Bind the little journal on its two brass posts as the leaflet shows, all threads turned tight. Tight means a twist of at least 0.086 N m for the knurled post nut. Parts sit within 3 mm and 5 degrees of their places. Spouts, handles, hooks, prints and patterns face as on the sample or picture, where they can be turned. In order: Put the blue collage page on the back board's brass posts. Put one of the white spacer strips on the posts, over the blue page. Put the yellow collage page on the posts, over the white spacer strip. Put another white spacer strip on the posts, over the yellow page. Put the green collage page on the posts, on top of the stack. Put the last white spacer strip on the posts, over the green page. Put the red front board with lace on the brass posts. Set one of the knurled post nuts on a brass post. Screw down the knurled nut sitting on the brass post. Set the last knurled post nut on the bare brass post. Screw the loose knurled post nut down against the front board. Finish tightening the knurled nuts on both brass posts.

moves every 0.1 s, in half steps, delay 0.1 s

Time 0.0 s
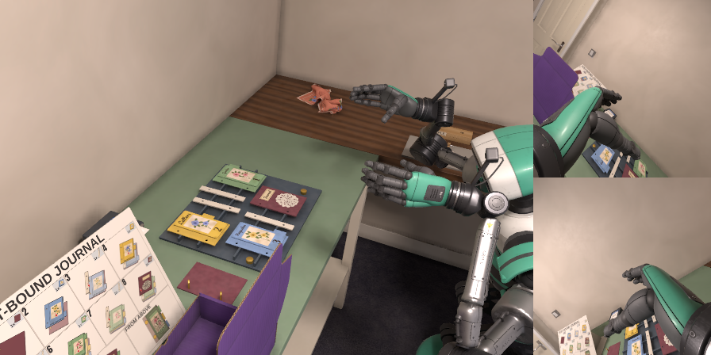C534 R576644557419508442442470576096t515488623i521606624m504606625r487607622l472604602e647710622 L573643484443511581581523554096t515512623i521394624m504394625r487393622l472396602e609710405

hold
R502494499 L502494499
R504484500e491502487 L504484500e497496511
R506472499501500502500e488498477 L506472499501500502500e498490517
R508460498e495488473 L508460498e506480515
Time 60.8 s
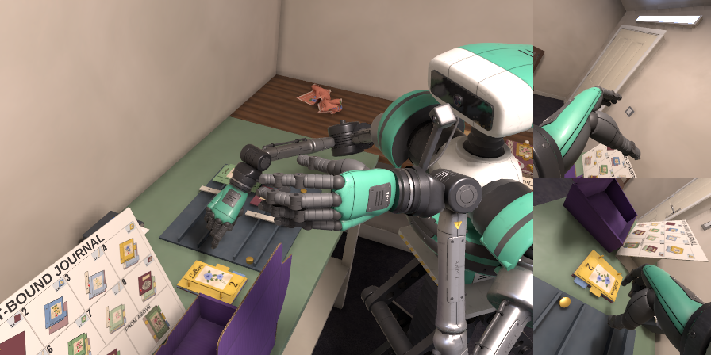C534 R484716506474596510457498410042t515506624i515583626m506543575r490540566l479539560e570677576 L511589391411511545546523586096t515512623i521394624m504394625r487393622l472396602e582669363

R493498616502502517500t500511500i500488500e571482528
R489500623505504504500t500509500i500487500e551490516
R489502627504504500500t500509500i500488500e540496508
R491504626505504497500t500510500i500494500
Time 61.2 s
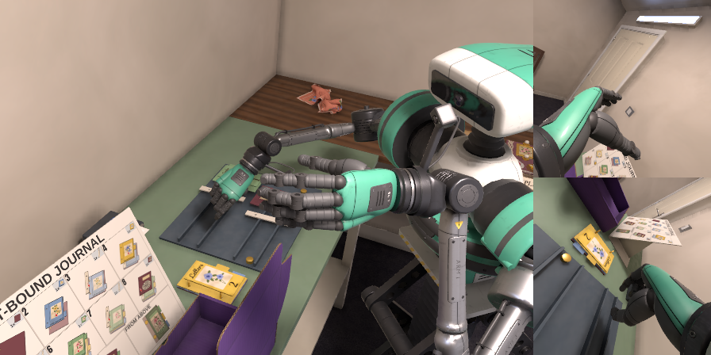C534 R482715530460591511457492410021t515520624i515568626m506543575r490540566l479539560e585671584 L511589391411511545546523586096t515512623i521394624m504394625r487393622l472396602e582669363

R491504622503504492500t500510500i500495500
R491508613497502481500t500501500i501495499
R488514603491502469500t500504499i501492498m500500497r500500497l500500498
R487516592487500462500t500503500i500500499m500501500r501500500l501500500
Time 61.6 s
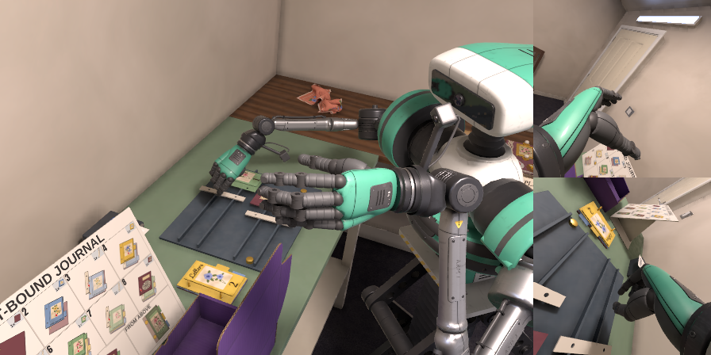C534 R480716555466593512454495411006t515530624i516559626m506543575r490540566l479539560e587671584 L511589391411511545546523586096t515512623i521394624m504394625r487393622l472396602e582669363

R486514582487500462500t500503500i500500499m500501500r500500501
R489512574487502466500t500505499i500498499m500500498r500500499l500500499
R492510558491502473500t500501500i500503501m500499500r499500500l499500500
R498508539494502480500t500504499i500499500m500499500r500500499l500500499
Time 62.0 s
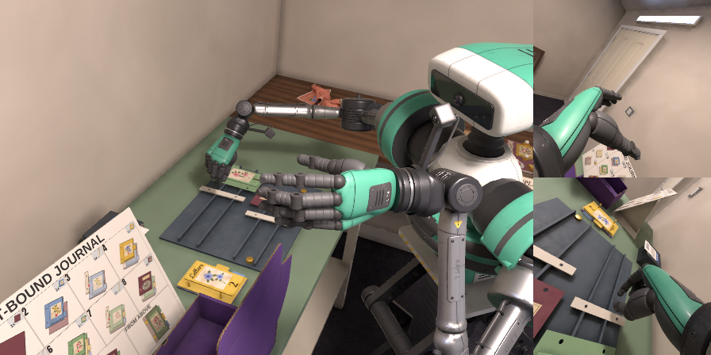C534 R479720572491600503453498412002t515533624i516556624m506544573r490540566l479539559e573663584 L511589391411511544546523586096t515512623i521394624m504394625r487393622l472396602e582669363

R498502519t500505499i500498500m500500497r500501498l501501498
Rt500501500i500501500m500500501r500500501l501500500
R500500500500500500500t500498501i499504501l500500501
Rm500500502r500500502
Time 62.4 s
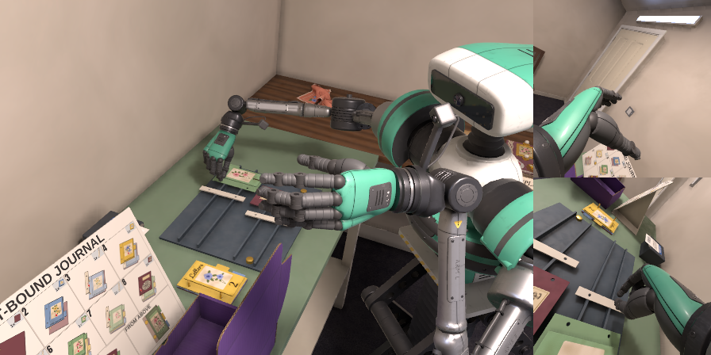C534 R478720577500600500453500412000t515537623i516555624m506544571r490541564l479540558e567663582 L511589391411511545546523586096t515512623i521394624m504394625r487393622l472396602e582669363

Rm500500501r500500501l500500501
hold
hold
R500506500
R502516499
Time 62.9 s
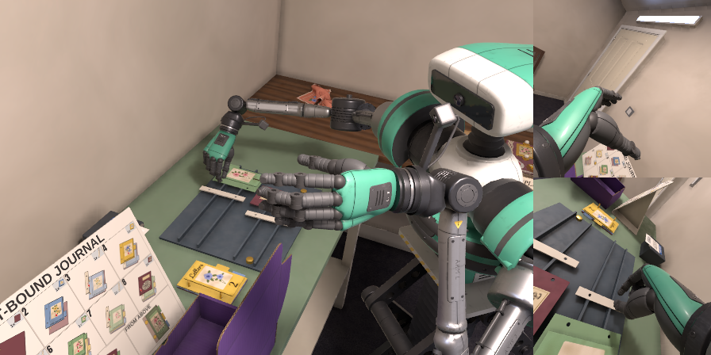C534 R478721577500600500453500412002t515535624i516559625m506543574r490540566l479539560e567663582 L511589391411511545546523586096t515512623i521394624m504394625r487393622l472396602e582669363

R501530497
R501538497
R501536497
R502530499502502499500
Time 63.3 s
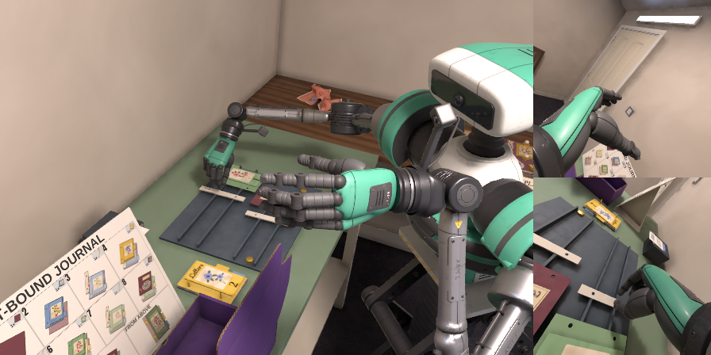C534 R479727577500600500453500412002t515535624i516559625m506543574r490540566l479539560e566666581 L511589391411511545546523586096t515512623i521394624m504394625r487393622l472396602e582669363

R500522500
R500512500
R500506500
hold
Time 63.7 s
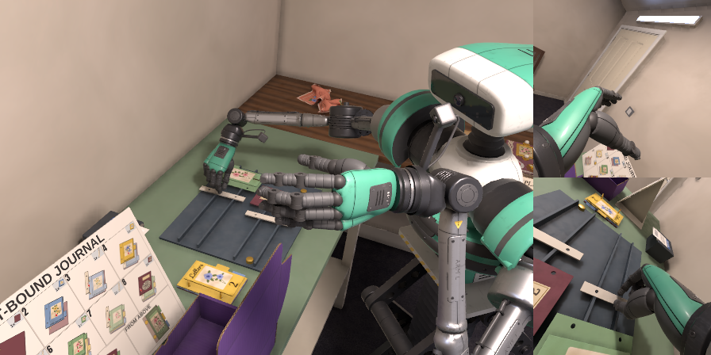C534 R479731577500600500452500412002t515535624i516559625m506543574r490540566l479539560e566668579 L511589391411511545546523586096t515512623i521394624m504394625r487393622l472396602e582669363

hold
R500498500
hold
R500500500
R500502500498500501500
R501506502
R501506502
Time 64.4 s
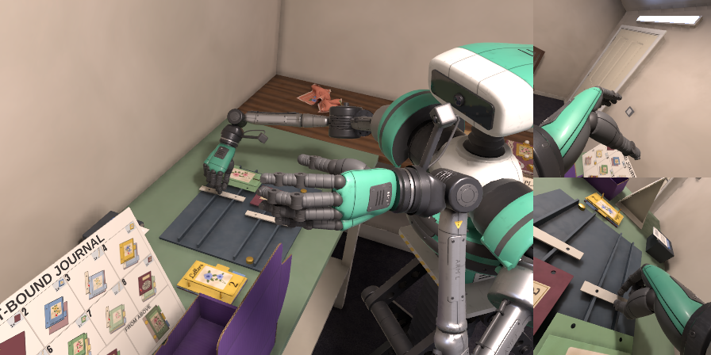C534 R479732577500600500452500412002t515535624i516559625m506543574r490540566l479539560e566668579 L511589391411511545546523586096t515512623i521394624m504394625r487393622l472396602e582669363

R500506500
R500504500
hold
hold
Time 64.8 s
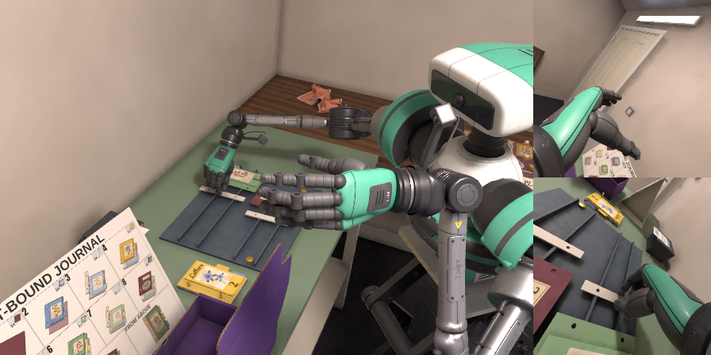C534 R479733577500600500452500412002t515534624i516559625m506543574r490540566l479539560e565669579 L511589391411511545546523586096t515512623i521394624m504394625r487393622l472396602e582669363

Rt500499500
hold
R500502500
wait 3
Rt500504500i500496500
hold
Rt500504500i501496500
Rt500505500i501494500
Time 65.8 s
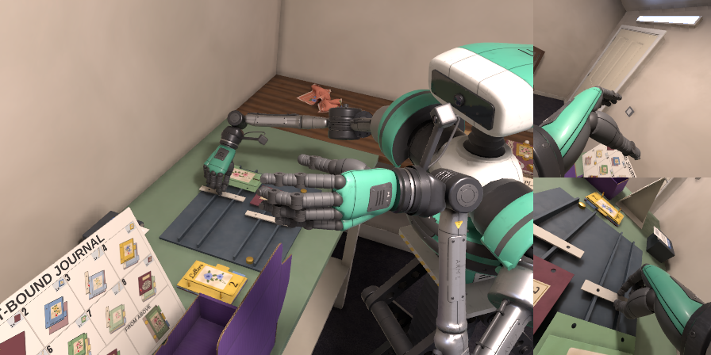C534 R479733577500600500452500412000t515535625i516558626m506543574r490540566l479539560e565669579 L511589391411511545546523586096t515512623i521394624m504394625r487393622l472396602e582669363

Rt500505500
Rt500505500i500495500
Rt500503499i500495499
Rt501507497i502491497m500500498r500500498l500500499
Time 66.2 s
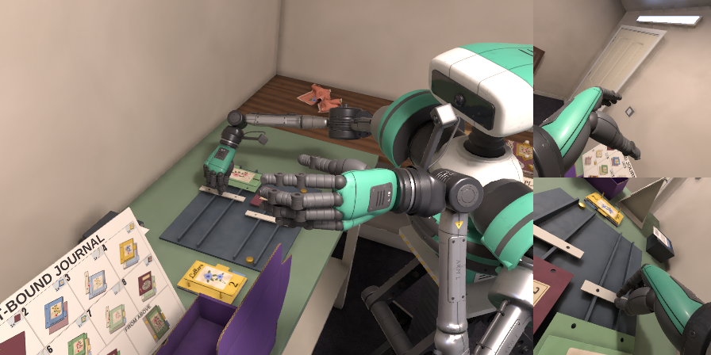C534 R479733577500600500452500412000t515539625i516554626m506543574r490540566l479539560e565669579 L511589391411511545546523586096t515512623i521394624m504394625r487393622l472396602e582669363

Rt501511495i502487495m500500497r500500497l501500497
Rt501513496m500500497
Ri502487495m500500497r500500497l501501497
Rt502513496m500500497r500500497l501500497
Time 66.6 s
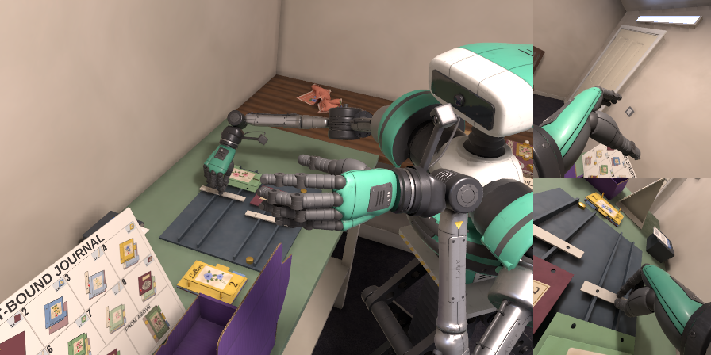C534 R479733577500600500452500412000t514538625i516553626m506544572r490540564l479539557e565669579 L511589391411511545546523586096t515512623i521394624m504394625r487393622l472396602e582669363

Rm500500497l500500498
Rt502513495m500500497r500500497l500500498
hold
Rm500500497r500501497l500501498
R502502499
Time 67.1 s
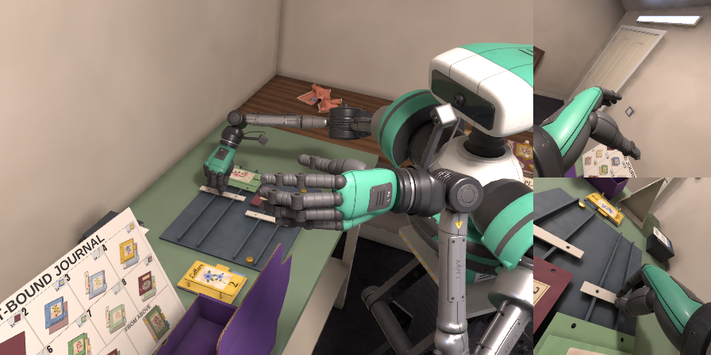C534 R479733577500600500452500412000t514538625i517553626m506544567r490540559l479540554e565669579 L511589391411511545546523586096t515512623i521394624m504394625r487393622l472396602e582669363

R502496499m500500497r500501498l500501498
R502484499
R500468491501500506500e519478519
R499454471506500515500m500501499r499501499l500501499e542468532
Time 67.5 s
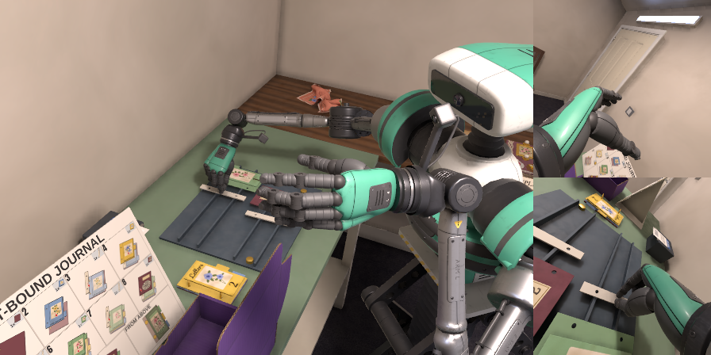C534 R479732577500600500452500412000t514538625i517553626m506544564r490541557l478541552e566668579 L511589391411511545546523586096t515512623i521394624m504394625r487393622l472396602e582669363

R498452445509500527500e560488530
R499458420511500539500e576518517
R497464407510502545500m500501499r500502499e577534505
R497470394508504541500e555530498
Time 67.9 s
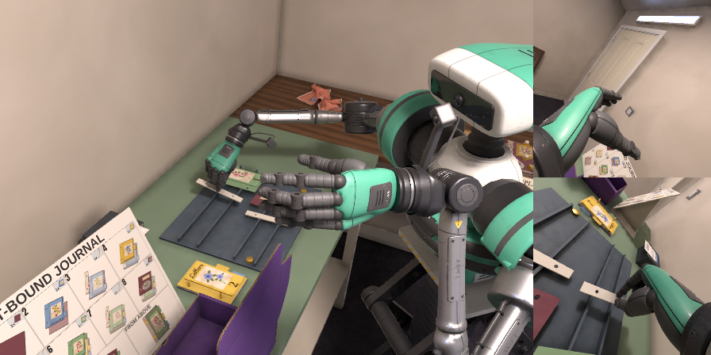C534 R478723567482598506452496412000t514538625i517553626m506545563r490542556l478542551e577666584 L511589391411511545546523586096t515512623i521394624m504394625r487393622l472396602e582669363

R493478382503502532500e529522496
R489488375495500521500e499512494
R487496374488500508500
R486498372486500503500
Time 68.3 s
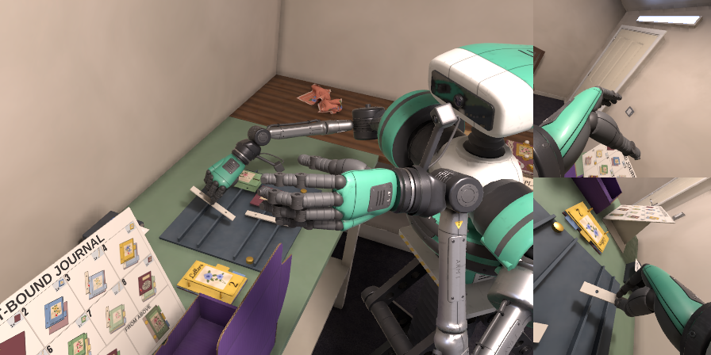C534 R475718540459591508453486413000t514538625i517553626m506545562r490543556l478542551e584670584 L511589391411511544546523586096t515512623i521394624m504394625r487393622l472396602e582669363

R487502374487500500500e455526474
R486506381487500493500e450542460
R484512387490502485500e443550446
R484520396494502471500e430548435
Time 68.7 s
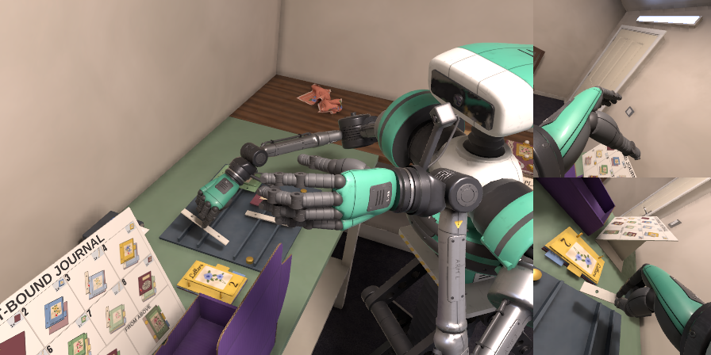C534 R472718518460592500452480415000t514538625i517553626m506545562r490543556l478542551e575675579 L511589391411511544546523586096t515512623i521394624m504394625r487393622l472396602e582669363

R483526403499502462500
R484528412500502457500
R485526422501500459500
R490518442501500468500
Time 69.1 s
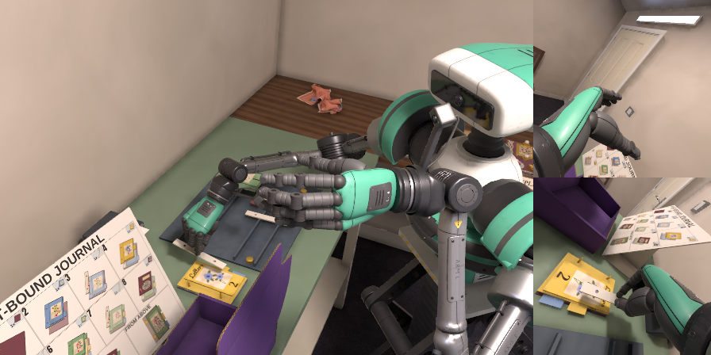C534 R469724495487599499446493416000t514538625i517553626m506545562r490543556l478542551e559684564 L511589391411511544546523586096t515512623i521394624m504394625r487393622l472396602e582669363

R494510463501500479500
R498504483
hold
hold
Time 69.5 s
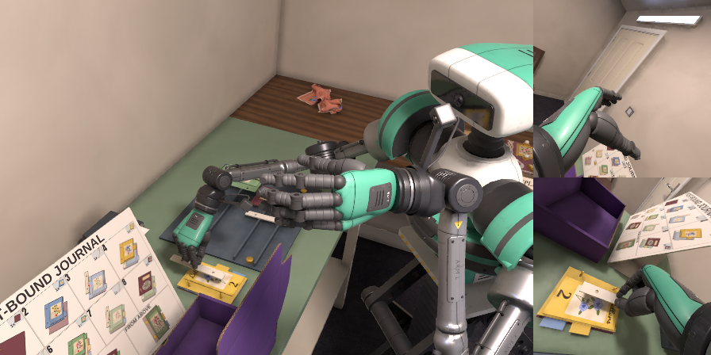C534 R469726488500600500446500416000t514538625i517553626m506545562r490543556l478542551e550685553 L511589391411511544546523586096t515512623i521394624m504394625r487393622l472396602e582669363

hold
R500500500
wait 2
R503500494
R507500487
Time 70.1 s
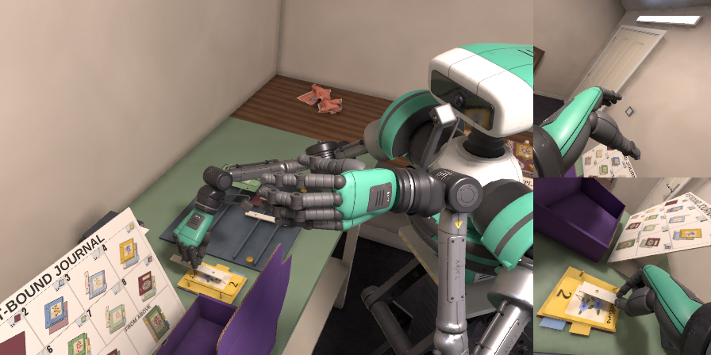C534 R469726488500600500446500416000t514538625i517553626m506545562r490543556l478542551e550685554 L511589391411511545546523586096t515512623i521394624m504394625r487393622l472396602e582669363

R512500476497500499500
R515502468
R518502461497500499500
R518502461497500499500
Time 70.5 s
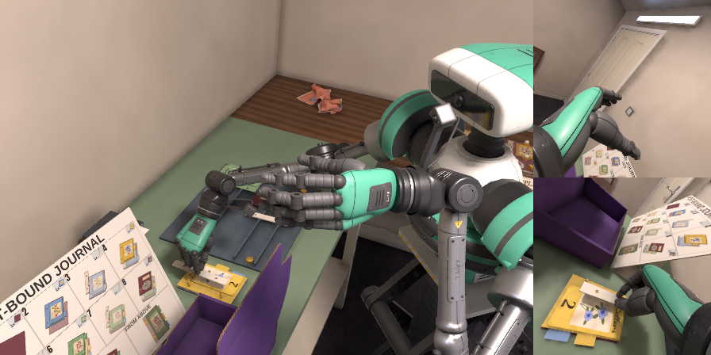C534 R471726483500600499446499416000t514538625i517553626m506545562r490543556l478542551e551686552 L511589391411511545546523586096t515512623i521394624m504394625r487393622l472396602e582669363

R515502468497500499500
R512506476497500499500
R507508487
R503510494
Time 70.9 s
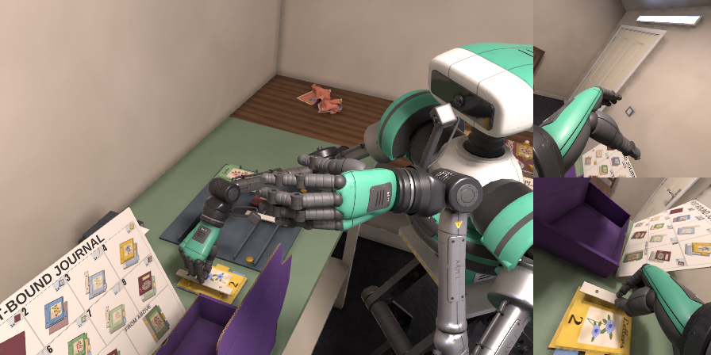C534 R474727476501600497446498416000t514538625i517553626m506545562r490543556l478542551e551688550 L511589391411511545546523586096t515512623i521394624m504394625r487393622l472396602e582669363

R500512500
R500512500
R500512500
R500514500
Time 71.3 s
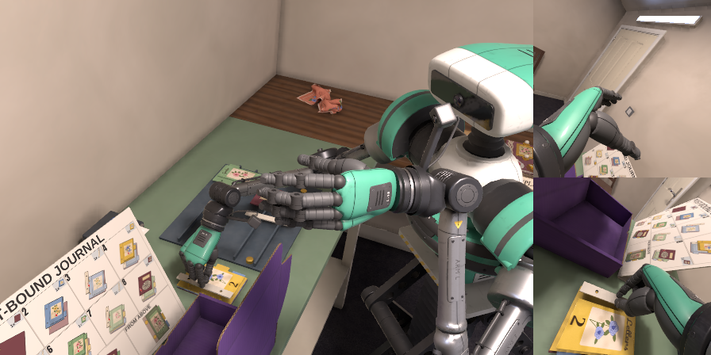C534 R474730476501600497446498416000t514538625i517553626m506545562r490543556l478542551e551689549 L511589391411511545546523586096t515512623i521394624m504394625r487393622l472396602e582669363

R500516500
R500518500
R500514500
R500510500
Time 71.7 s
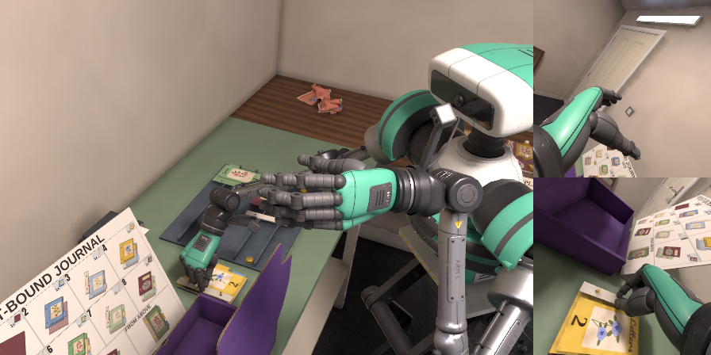C534 R474733476501600497446498416000t514538625i517553626m506545562r490543556l478542551e552689549 L511589391411511545546523586096t515512623i521394624m504394625r487393622l472396602e582669363

hold
hold
hold
Rt502511496i502489496m500499501r500500501l500500501
Rt501503498i500498498m500499505r500500503
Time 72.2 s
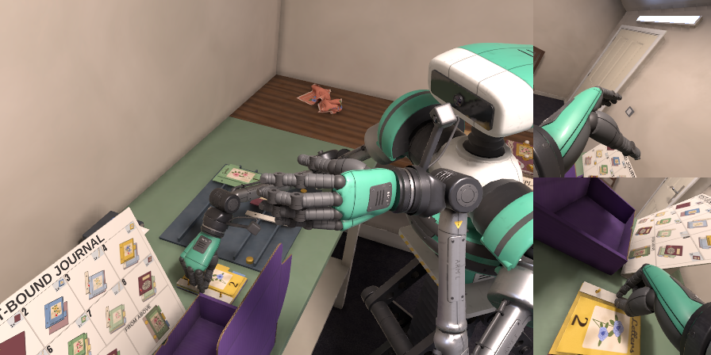C534 R474734476501600497446498416000t514538625i517553626m506545562r490543556l478542551e552690549 L511589391411511545546523586096t515512623i521394624m504394625r487393622l472396602e582669363

Rt501495499i499507499m500499508r500499505l501498505
Rt500492500i498511500m500501508r500498505l501497507
Ri498511500m500499507r500499504
Rl500499504
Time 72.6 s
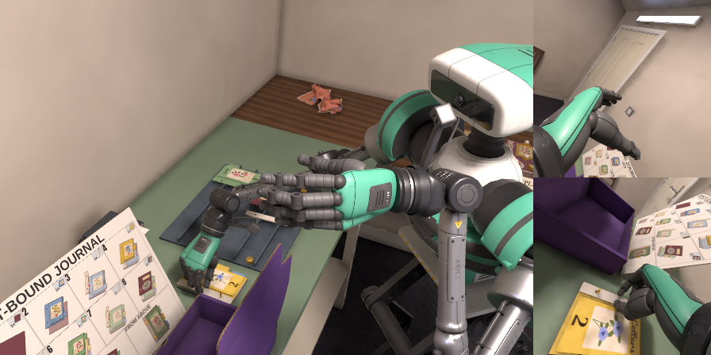C534 R474734476501600497446498416005t515532624i516561625m506545571r490542561l479539557e552690549 L511589391411511545546523586096t515512623i521394624m504394625r487393622l472396602e582669363

Ri500502500r500500502
Rr500500502
Rr500500502
hold
Rr500499501
Rr500499501
R501494502
R501488502r500499501
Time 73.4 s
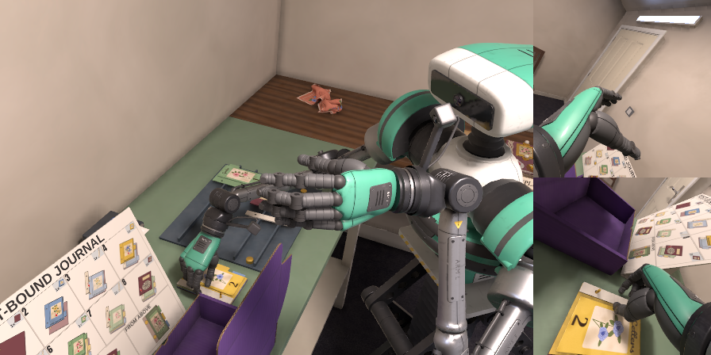C534 R474734476501600497446498416009t515530624i515564625m506543574r490541565l478539559e552690549 L511589391411511545546523586096t515512623i521394624m504394625r487393622l472396602e582669363

R502474504
R504456507
R509442522
R518438538
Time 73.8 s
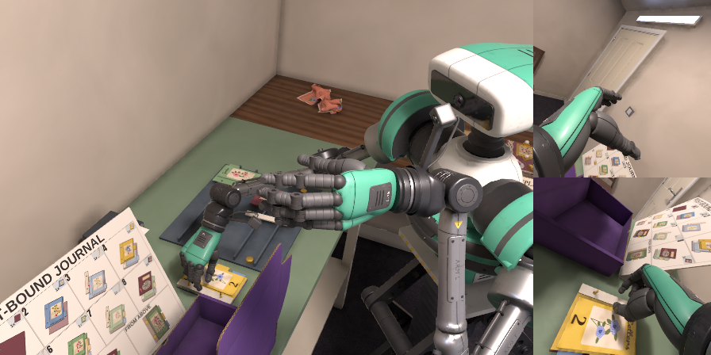C534 R475730476501600497446498416009t515529624i515564625m506543574r490540566l478539559e552688550 L511589391411511545546523586096t515512623i521394624m504394625r487393622l472396602e582669363

R519446546
R518458540
R511472526
R506488511
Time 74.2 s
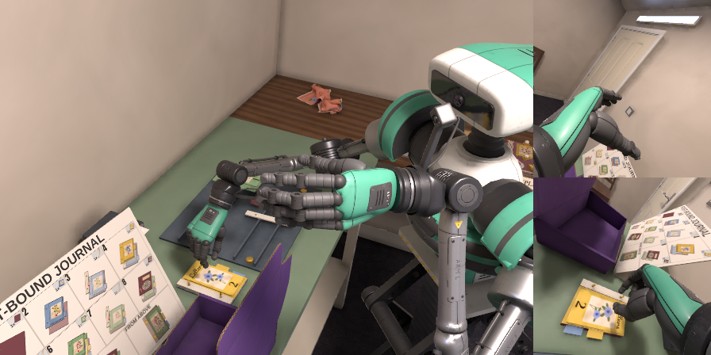C534 R478718485500600497446497416009t515529624i515564625m506543574r490540566l478539559e554684558 L511589391411511545546523586096t515512623i521394624m504394625r487393622l472396602e582669363

hold
R500500500
hold
Rt500498500i499504500m500500501
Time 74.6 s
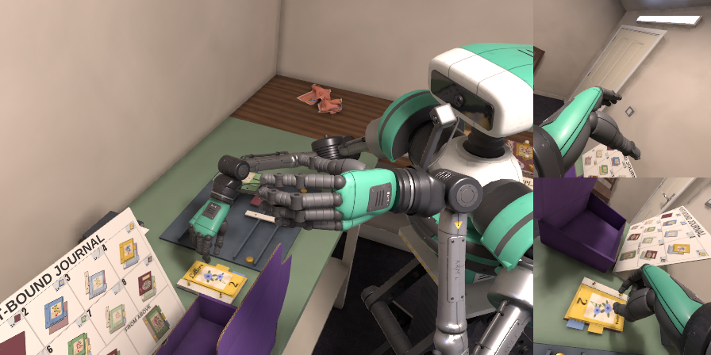C534 R479716486501600497446498416009t515529624i515564625m506543574r490540566l478539559e555684560 L511589391411511545546523586096t515512623i521394624m504394625r487393622l472396602e582669363

Rt500483502i499521500m499504511r500499505l501500502
Rt500459498i499544494m497527535r498509529l501500515
Rt500445487i504551487m496565538r495545548l497521541
Rt501454483i503543483m497578521r496579536l492563538
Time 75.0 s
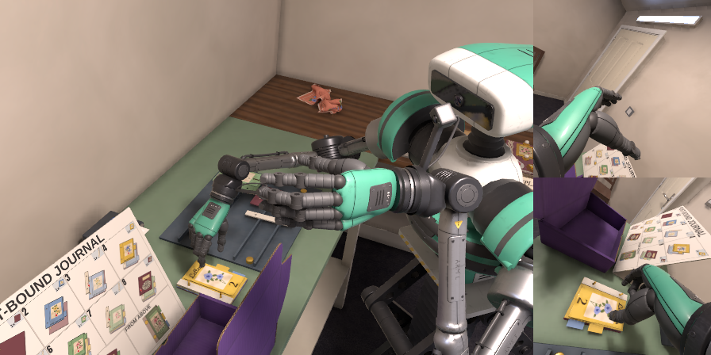C534 R479716486501600497446498416039t514513626i514585625m505548589r490539575l479538564e555684560 L511589391411511545546523586096t515512623i521394624m504394625r487393622l472396602e582669363

Rt500471483i506525486m500557501r496576510l489583508
Rt500488490m502526493r502549491l493564484
Rm501511495r502520491l498529481
Rr502509495l501508492
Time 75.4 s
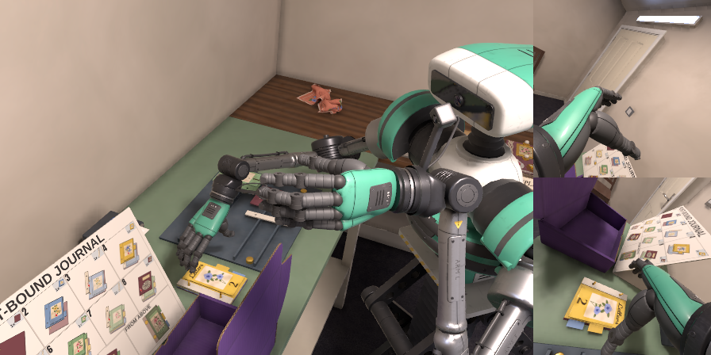C534 R479716486501600497446498416096t515464607i521629607m504625610r486625608l469620589e555684560 L511589391411511545546523586096t515512623i521394624m504394625r487393622l472396602e582669363

Rt493504504m500504498
Rt494509507
Rt496509507
Rt498509506
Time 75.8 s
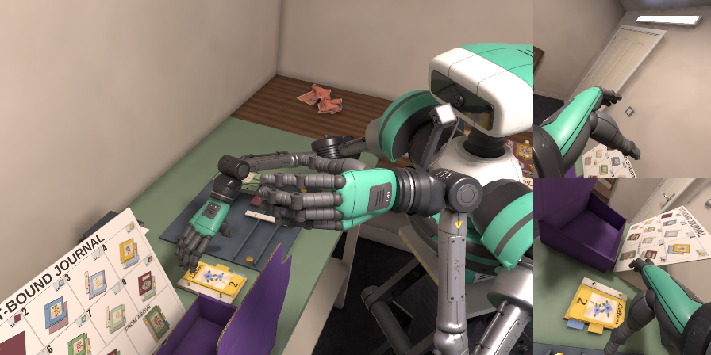C534 R479716486501600497446498416096t510468610i521630607m504630608r487631604l470624584e555684560 L511589391411511545546523586096t515512623i521394624m504394625r487393622l472396602e582669363

Rt499512507
Rt498512506
Rt498513506
Rt498510504
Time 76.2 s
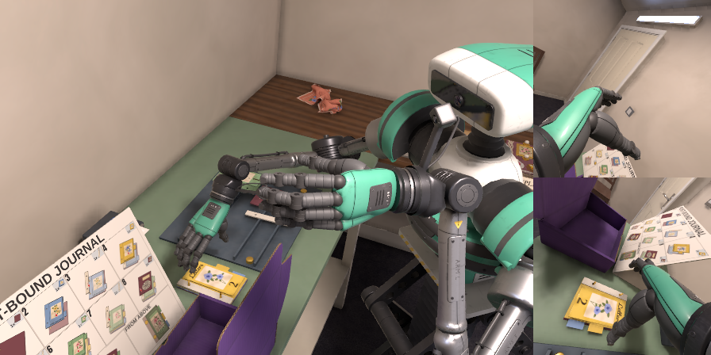C534 R479717486501600497446498416096t508483619i521630607m504631608r487631604l470624584e555684560 L511589391411511545546523586096t515512623i521394624m504394625r487393622l472396602e582669363

Rt497508503
Rt496507502
Rt495506501
Rt496506501
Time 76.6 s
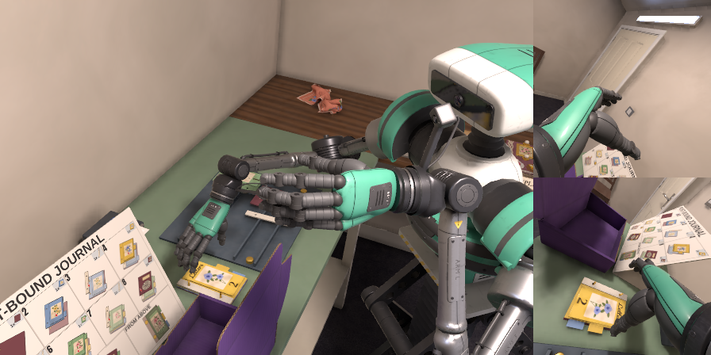C534 R479716486501600497446498416096t503493623i521630607m504631608r487631604l470624584e555684560 L511589391411511545546523586096t515512623i521394624m504394625r487393622l472396602e582669363

Rt497505501
R502494508500500504500
R506488524501498511500
R512476553501498520500t500502500
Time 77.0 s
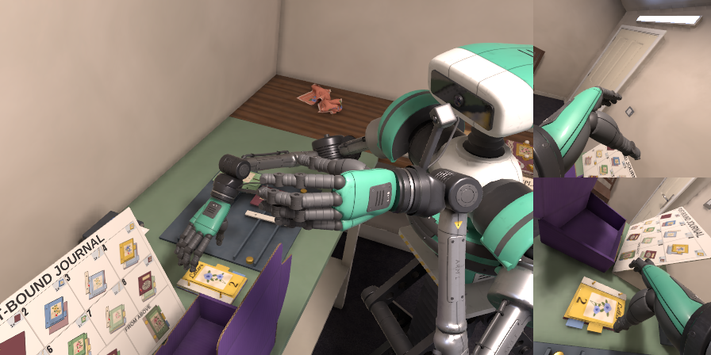C534 R479716487499600497446497416096t500499624i521630607m504631608r487631604l470624584e555684560 L511589391411511545546523586096t515512623i521394624m504394625r487393622l472396602e582669363

R518462583503498532500
R522452599504496538500t500499500
R525452600506494537500t502498500e590460573
R523458601508494532500e595490543
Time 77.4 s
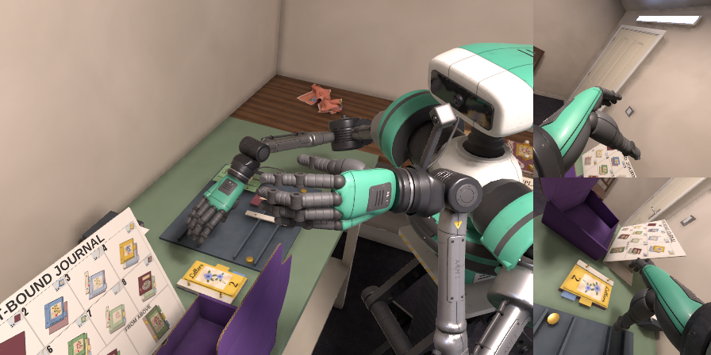C534 R482708505476597498450486414096t500500624i521630607m504631608r487631604l470624584e567676575 L511589391411511545546523586096t515512623i521394624m504394625r487393622l472396602e582669363

R521472611512496523500t500499500e590502526
R518482621515498512500t499500500
R518492626519500502500
R518498630522500495500t499501500
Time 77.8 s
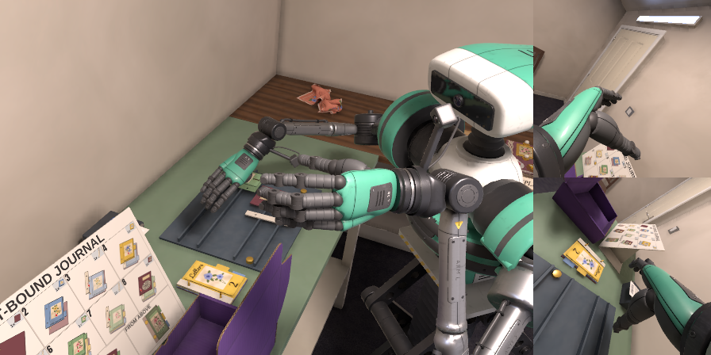C534 R485702524462592504455485412096t501499624i521630607m504631608r487631604l470624584e585674582 L511589391411511545546523586096t515512623i521394624m504394625r487393622l472396602e582669363

R518502630523500493500
R520502629523500493500
R519502628523500493500
R520506625520500492500
